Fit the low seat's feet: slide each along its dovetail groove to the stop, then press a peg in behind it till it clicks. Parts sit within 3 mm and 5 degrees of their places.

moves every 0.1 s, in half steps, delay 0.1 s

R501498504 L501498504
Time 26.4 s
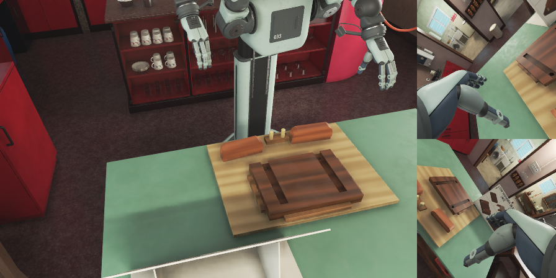C541 R487610469499600500536500407081t513490603i518589604m503590605r489590602e522552532 L613631463500600501464499593081t513510603i518411604m503411605r489410602e619562553

hold
Li501500500r500509501
Lm501500500r500536496
Li502500500m502500500r502554473
Lr502544457
Lr502521462
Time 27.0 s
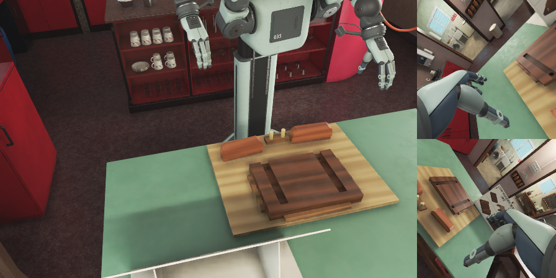C541 R487610470499600500536500407081t513490603i518589604m503590605r489590602e522552532 L613631463500600501464499593081t513510603i519411604m504411605r489446597e619562553

Lr501504480
Lr501501493
Lr500500496
Lr500499497 B500497498
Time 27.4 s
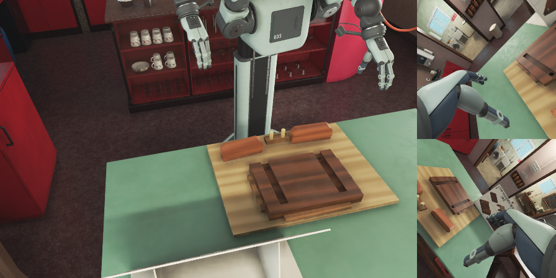C541 R487610470499600500536500407081t513490603i518589604m503590605r489590602e522552532 L613631463500600501464499593081t513511603i520411604m505411605r492467559e619562553

B501490492
B501479485
L494500499 B501469477
B501460471
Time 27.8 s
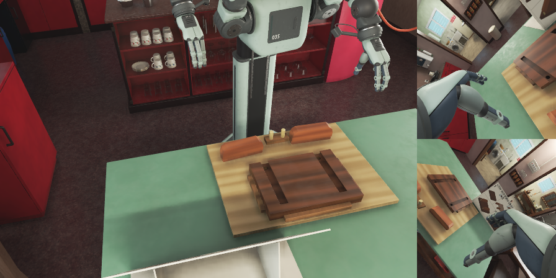C541 R482609470499600500534500406081t513490603i518589604m503590605r489590602e517552531 L608631460499600501466499594081t513511603i520411604m505411605r492466556e614562550

B502453465
B502447461
B502444459
B501444459
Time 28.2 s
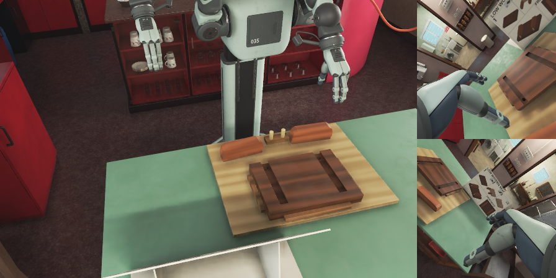C541 R449610470499600500524500403081t513490603i518589604m503590605r489590602e491552528 L573631448500600501476499597081t513511603i520411604m505411605r492466556e590562537

B501444459
B501446460
B501451463
B501457468
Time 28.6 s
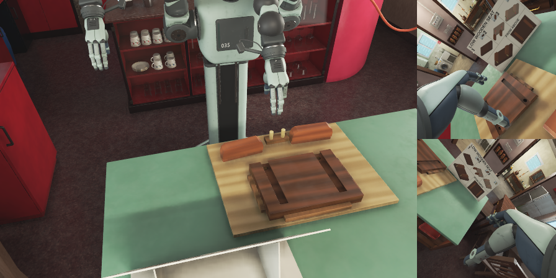C541 R410610476500600500511500401081t513490603i518589604m503590605r489590602e460552528 L531631438500600501489499599081t513511603i520411604m505411605r492466556e559562524

R509496503 B502465474
B502474481
B501484488
B500494495
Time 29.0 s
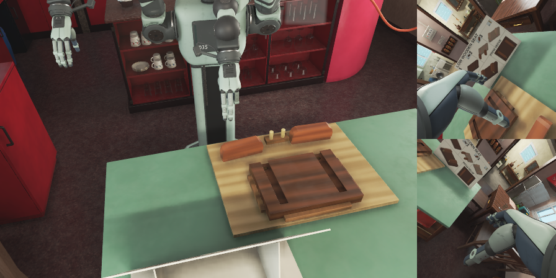C541 R386610483500600500503500400081t513490603i518589604m503590605r489590602e441552530 L503631435501600501497499600081t513511603i520411604m505411605r492466556e539562518

hold
hold
L500498502
hold
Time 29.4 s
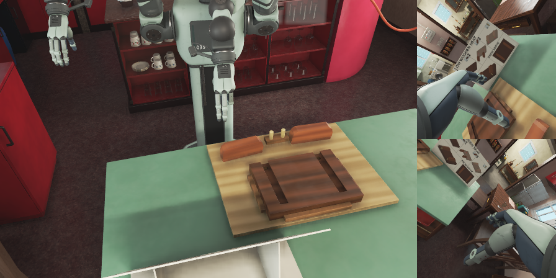C541 R385610484499600500502500400081t513490603i518589604m503590605r489590602e439552531 L501631435500600501498499600081t513511603i520411604m505411605r492466556e537562518

hold
hold
hold
hold
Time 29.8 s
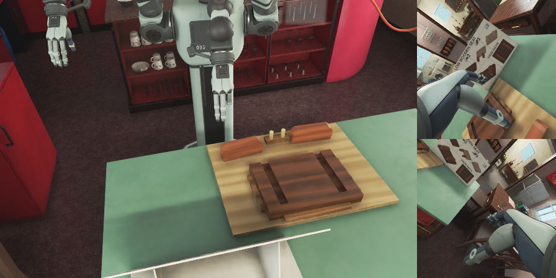C541 R384610483500600500502500400081t513490603i518589604m503590605r489590602e438552531 L500631434500600501498499600081t513511603i520411604m505411605r492466556e536562518

hold
L505506507500498498500t500498501i500504501m500502500
L511518514501496496500t500495501i500508501m500505500
L519534525501490492500t500492501i500510501m500508500
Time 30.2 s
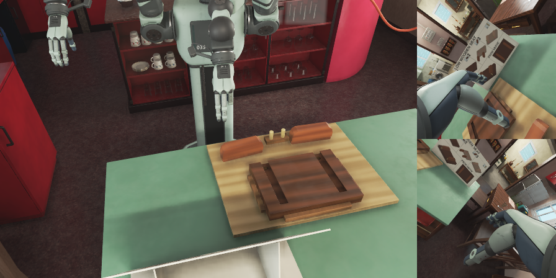C541 R384610483500600500502500400081t513490603i518589604m503590605r489590602e438552531 L501632435501600501497499600081t513510603i520412605m505411605r492466556e536562518

L526550534502486487500t500490501i500511500m500510500
L534564543503484483500t500490500i500510500m500511500
L537572548503480481500t500489500i500504500m500511500
L537578546503480481500t500496500i500504500m500505500
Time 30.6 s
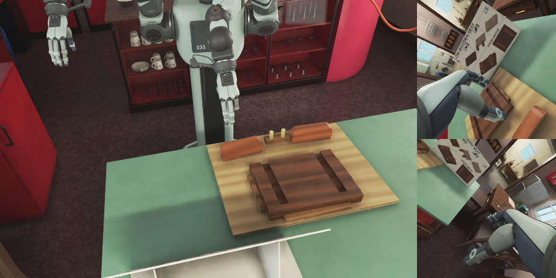C541 R384610483500600500502500400081t513490603i518589604m503590605r489590602e438552531 L506642442510599503488498599063t513499605i520426605m505422605r492466556e533562518

L534580545501484484500t500496500i500503500m500505500
L529580538502488487500t500495500i500502500m500502500r500500499
L526576530503490491500t501480498i500508500m500509499r500500498e488536466
L520572523501494494500t500499500i500501500m500501500r500500499e501542457
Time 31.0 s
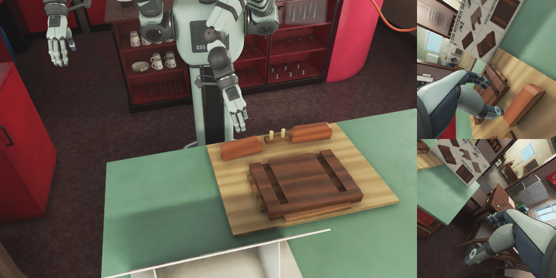C541 R384610483500600500502500400081t513490603i518589604m503590605r489590602e438552531 L514660451522597506475499597051t513493605i520429605m505429605r492466556e527567515

L515566516t500503500e499540462
L510548510500498498500r500500501e497532472
L506530509e502524479
L501514506500500500500
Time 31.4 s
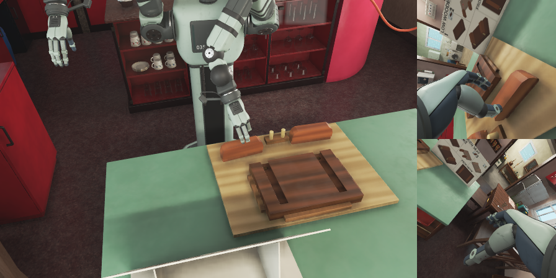C541 R384610483500600500502500400081t513490603i518589604m503590605r489590602e438552531 L517674454525597508472500596046t513490605i520431606m505431605r492466555e527574508

hold
L502498502
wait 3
L502498502
L503496504
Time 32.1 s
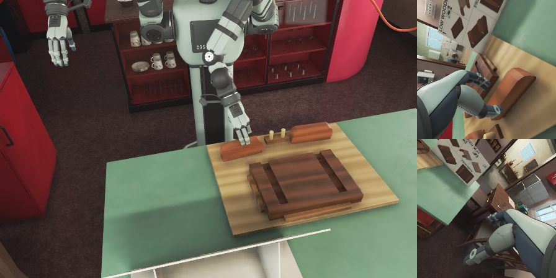C541 R384610483500600500502500400081t513490603i518589604m503590605r489590602e438552531 L517676455525597508472499596048t513491605i520431605m505430605r492466555e527576506

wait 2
L502500502
hold
L502504502t500497500i500503500m500503500
L502514502t500493500
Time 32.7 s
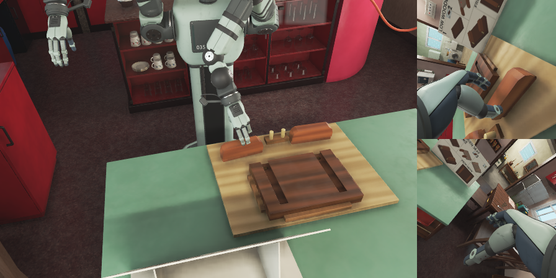C541 R384610483500600500502500400081t513490603i518589604m503590605r489590602e438552531 L518676455525597508472499596048t513491605i520431605m505430605r492466555e527576506

L502528502t500498500i500501500m500501500
L502540502t500496500i500502500m500502500
L502540500t500501500i500501500m500501500e504536475
L502532500e510534476
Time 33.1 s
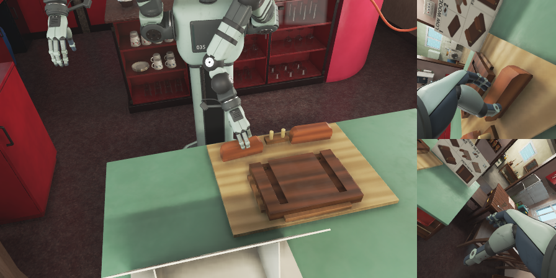C541 R384610483500600500502500400081t513490603i518589604m503590605r489590602e438552531 L518682455525597508472499596041t513487605i520433606m505433605r492466555e526580504

L502520502e507522484
hold
L501500504
hold
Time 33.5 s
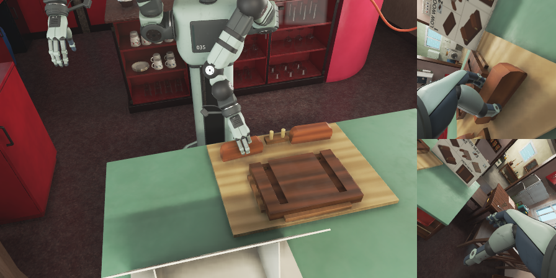C541 R384610483500600500502500400081t513490603i518589604m503590605r489590602e438552531 L518686455525597508472499596041t513487605i520434606m505434605r492466555e527584500

Lt500497500i500504500m500504500
Lt500495500i500505500m500505500
Li500505500m500505500
Lt500496500i500506500m500505500
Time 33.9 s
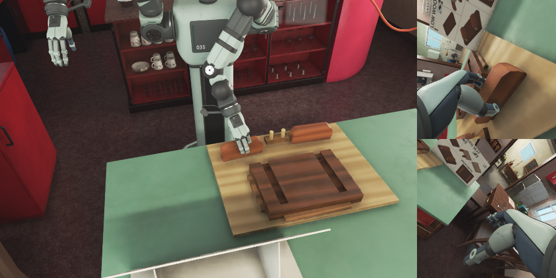C541 R384610483500600500502500400081t513490603i518589604m503590605r489590602e438552531 L518686455525597508472500596036t513485605i520437606m505436605r492466555e527584500

Lt500496500i500506500m500505500
Lt500496500i500503500m500505500
Lt500496499i500503499m500502499
Lt501486497i499506498m500505498r500500498
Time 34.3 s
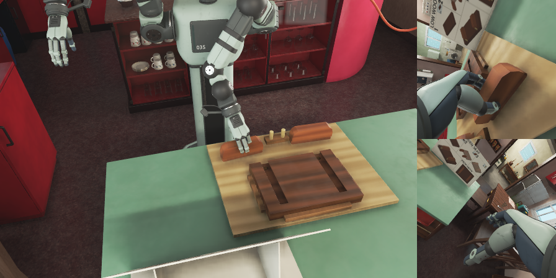C541 R384610483500600500502500400081t513490603i518589604m503590605r489590602e438552531 L518687455525597508472499596028t513482605i520442605m505441605r492466555e527584500

Lt502478494i499510497m500508496
Lt502477493i499511497m500510496r500500497
L502492502t502477493i499513497m499511496
L502480502r500500498
L503470504500508500500r500500498
L505466505500520500500r500500498
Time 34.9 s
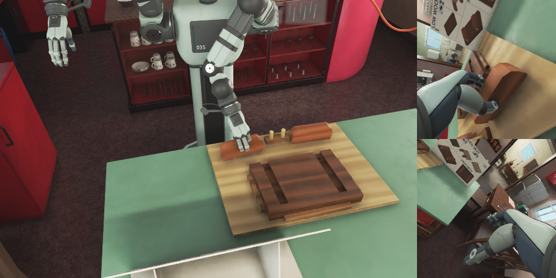C541 R384610483500600500502500400081t513490603i518589604m503590605r489590602e438552531 L518684455525597508473499596026t513481604i520442606m505442605r492466552e528583501

L509470506500528500500
L511482506500532500500r500500498
L511494506500534500500
L511498506498534502500
